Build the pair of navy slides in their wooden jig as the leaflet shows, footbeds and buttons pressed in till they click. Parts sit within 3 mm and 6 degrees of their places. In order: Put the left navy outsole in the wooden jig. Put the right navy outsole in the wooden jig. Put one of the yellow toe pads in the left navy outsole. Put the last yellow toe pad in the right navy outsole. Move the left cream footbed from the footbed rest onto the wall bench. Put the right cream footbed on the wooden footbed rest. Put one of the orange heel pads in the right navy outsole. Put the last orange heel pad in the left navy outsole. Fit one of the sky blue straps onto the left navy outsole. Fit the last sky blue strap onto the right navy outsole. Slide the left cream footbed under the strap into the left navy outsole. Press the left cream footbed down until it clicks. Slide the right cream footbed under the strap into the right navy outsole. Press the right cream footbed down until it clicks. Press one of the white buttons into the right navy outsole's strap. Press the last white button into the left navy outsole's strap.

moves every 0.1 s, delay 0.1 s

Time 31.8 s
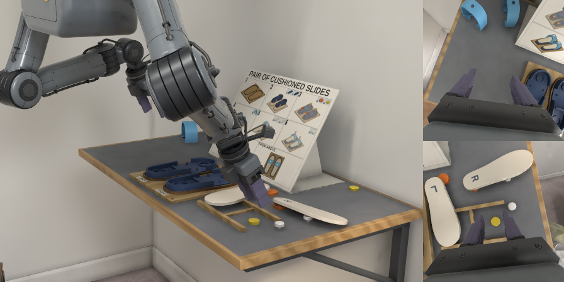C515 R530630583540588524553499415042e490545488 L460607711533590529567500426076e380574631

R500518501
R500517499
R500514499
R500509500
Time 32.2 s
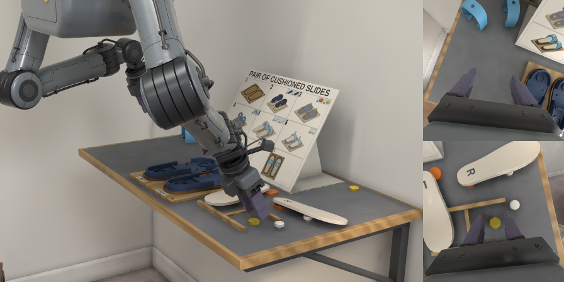C515 R530638583540588525553500415042e487549490 L460607711533590529567500426076e380574631

hold
hold
R500500500500500500479
hold
hold
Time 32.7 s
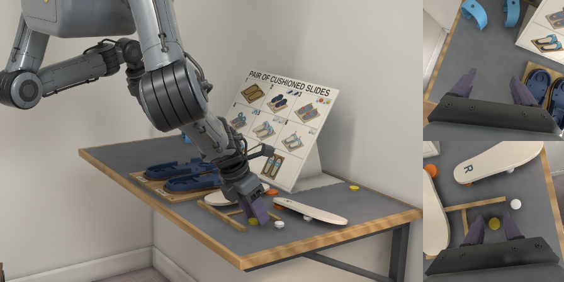C515 R530640583540588525553500415042e487550491 L460607711533590529567500426076e380574631

hold
hold
hold
hold
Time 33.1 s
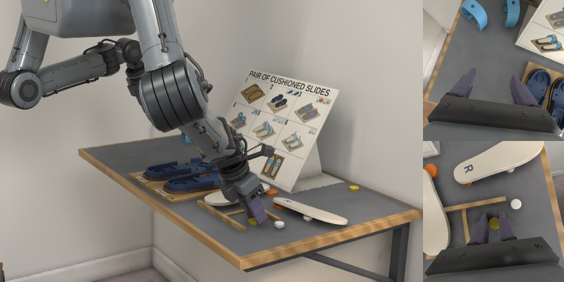C515 R530640583540588525553500415025e487550491 L460607711533590529567500426076e380574631

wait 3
R499489501
R498477504500499500500
R496471515500497500500
R491472528499496501500
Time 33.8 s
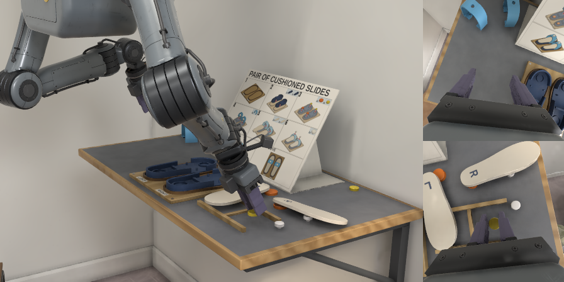C515 R529634584540588525554500416025e488548490 L460607711533590529567500426076e380574631

R487478540499494501500
R485486546500493501500e496530527
R484492549500493500500e497532533
R483496550500492500500e503529537
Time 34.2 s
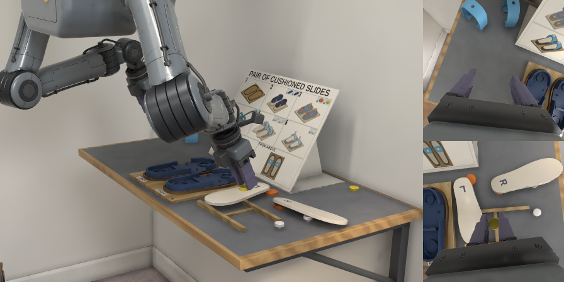C515 R523625602536589528561500421025e488557497 L460607711533590529567500426076e380574631

R484497552500492501500
R484498552500492501500
R483499551500491500500
R483499551500492500500
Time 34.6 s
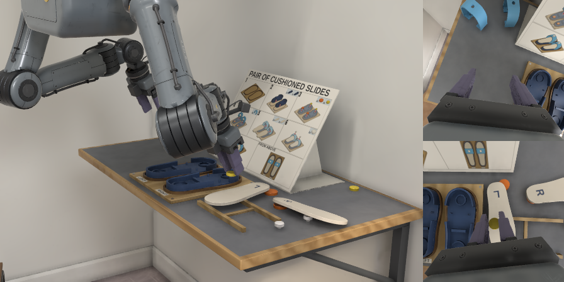C515 R516624625532589532571500429025e491569515 L460607711533590529567500426076e380574631

R483498551500492500500
R482498551500492500500e500514545
R483498551501492500500
R483499550501492500500
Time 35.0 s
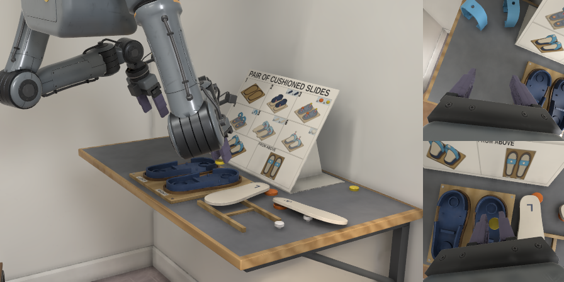C515 R509623648528589535579500439025e494575535 L460607711533590529567500426076e380574631

R484500548501492500500
R485502547501493500500
R485506543501493500500
R487510538501494500500
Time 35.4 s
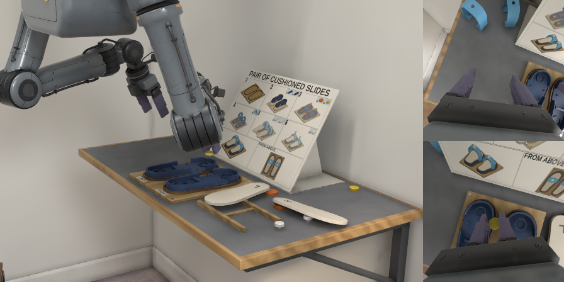C515 R502624669524589539585500448025e494578555 L460607711533590529567500426076e380574631

R492512526500496500500e496499524
R496511514500498500500
R498508505
R499505501
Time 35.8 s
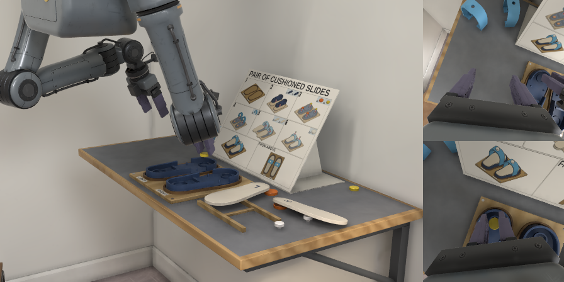C515 R498629679522589541588500453025e493577567 L459607711533590529567500426076e380574631

hold
hold
hold
R500505499500499500500
R500509500
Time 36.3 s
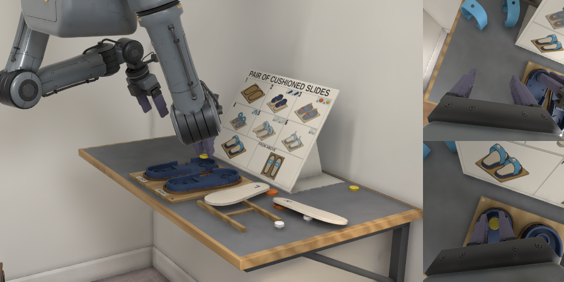C515 R498630680522588541588500453025e494577567 L460607711533590529567500426076e380574631

R500509500
R500507501
R500507500
R500506500
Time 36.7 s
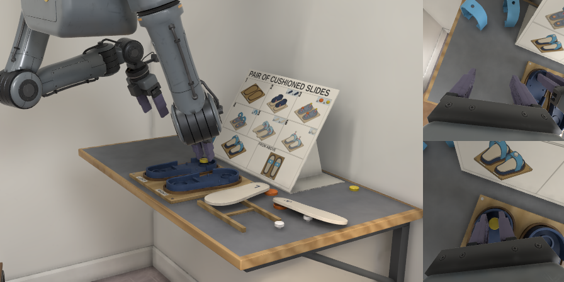C515 R498633680522589541588500453025e494577567 L460607711533590529567500426076e380574631

R500504500
hold
hold
R500500500500500500510
R500500500500500500506
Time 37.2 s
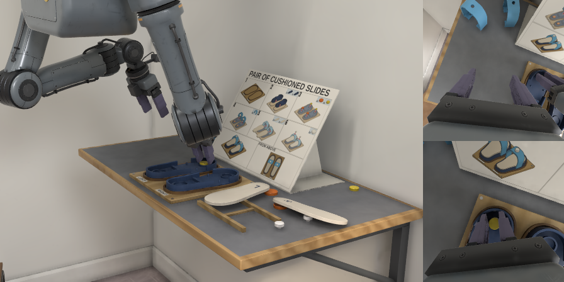C515 R498635680522588541588500453025e494577567 L460607711533590529567500426076e380574631

hold
hold
hold
hold
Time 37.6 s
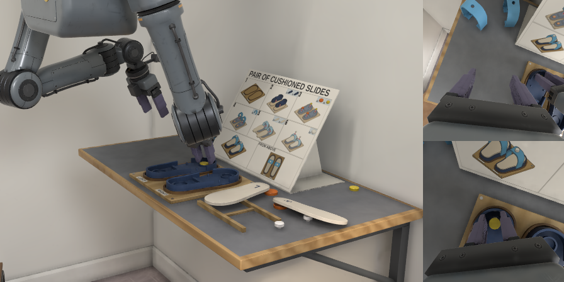C515 R498635680522588541588500453031e494577567 L460607711533590529567500426076e380574631

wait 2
R502489499
R504477496
R513473487
R522476476501500499511e495504474
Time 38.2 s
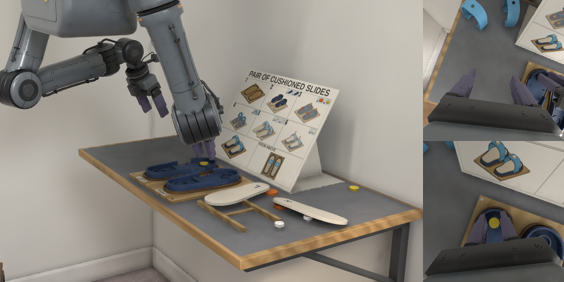C515 R499630679522588541588500453031e494577566 L460607711533590529567500426076e380574631

R529483468e492505468
R533490464
R536494463501500500500
R536497463
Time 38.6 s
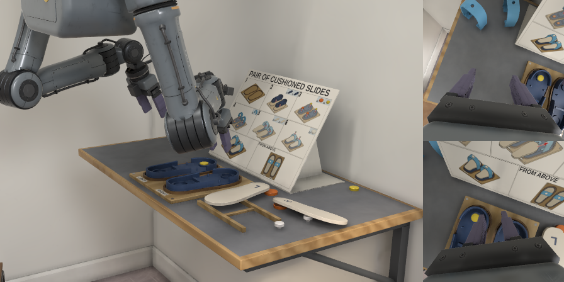C515 R511622666522588542589500453041e491579553 L460607711533590529567499426076e380574631

R536500462501500499500
R536500462e485500480
R537500462e484501486
R535500463501500500500e489500490
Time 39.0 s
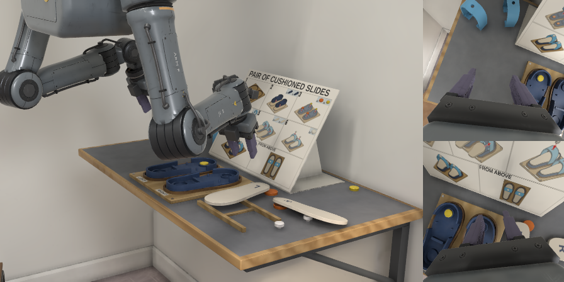C515 R527621649523587544589500454042e484580542 L460607711533590529567499426076e380574631

R536500462e496499490
R538500461500501499500e503498490
R538501462500501499500e509497489
R538500465501500499500e514495489
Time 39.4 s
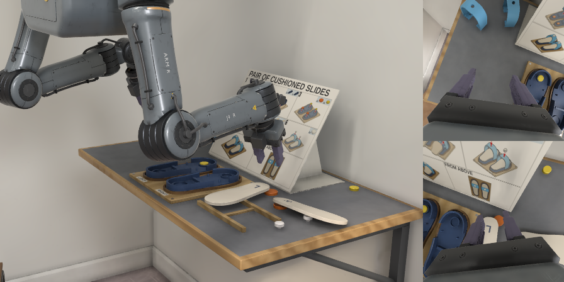C515 R543621632524586545588500453042e482579538 L460607711533590529567500426076e380574631

R542499471e520494493
R547500478501500500500e526493499
R550499492e532492508
R551499506501500499500e535492517 L500500500
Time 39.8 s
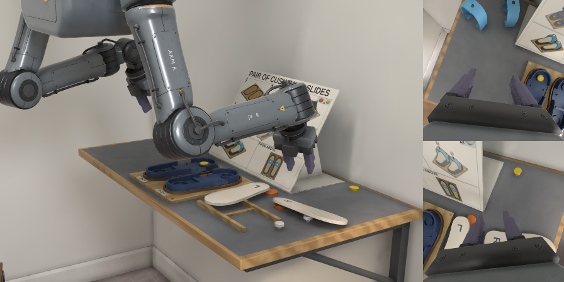C515 R562621619524585546588500453042e490577535 L460607711533590529567500426076e380574631

R547499520501501499500e535492524
R542500529501501499500e533490530
R538501535501500499500e530488533
R534504536501500499500e529486532
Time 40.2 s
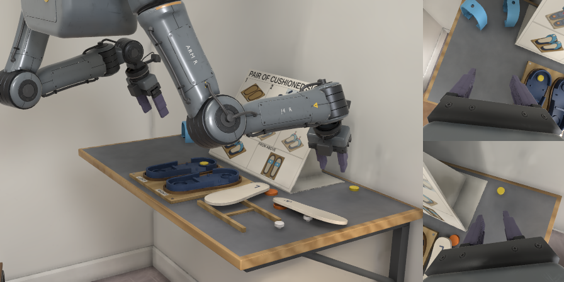C515 R583621626525584547588500453042e506573545 L460607711533590529567500426076e380574631

R531508534e532481525
R527512529e533477519
R519513518e522483514
R509513509e511490508
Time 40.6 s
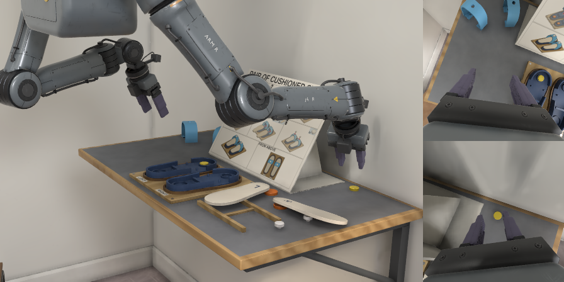C515 R597625640526584548588500453042e520564557 L460607711533590529567500426076e380574631

R502510504e506494503 L499500500500500501500
R501505501e503497498
R500503500e501499497 L500500500
R499501500501500500500
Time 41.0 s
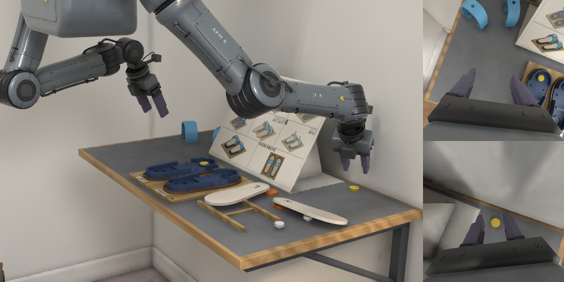C515 R600629643526584548588500453042e524561559 L459607711532590529567500426076e378574633

hold
hold
hold
hold
R500509500
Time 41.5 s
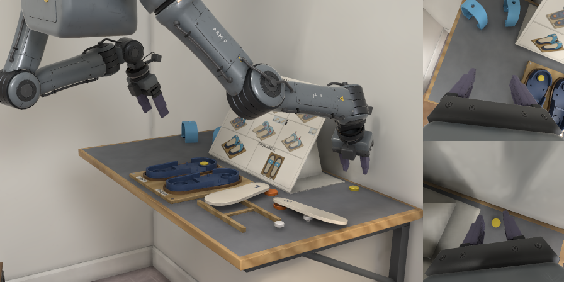C515 R599629643526583549588500453042e524561559 L460607711532590529567500426076e378574633

R500517500
R499519500
R500517500e503496503
R500515500e505495503
